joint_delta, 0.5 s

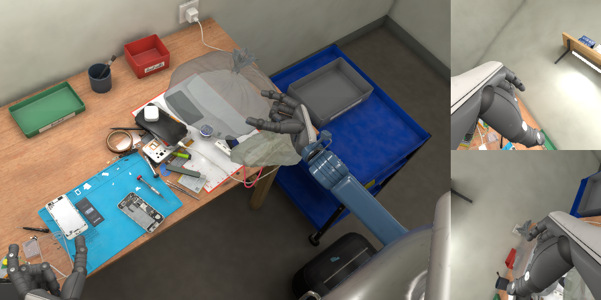R joints -12 20 -6 127 -20 -38 133, 689 -279 235, 85 51 -7, 50 -85 -17, 77, tips 22 -2 177, 21 131 178, 9 62 106, -14 57 94, -30 55 85. L joints -24 21 14 138 -15 -33 117, 605 412 312, 92 -37 -13, -39 -91 -13, 77, tips 22 2 177, 21 -131 178, 9 -62 106, -14 -57 94, -31 -55 85. Torso joints 419. Camera 178 408 1323, 35 -40 -85, -59 -79 13

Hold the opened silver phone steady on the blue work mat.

R538552419500497470423471t500520500i500478494m500500501r500500500l500500500 L459536452490404605424483t500487500i500510500m500500500r500500500l500500500
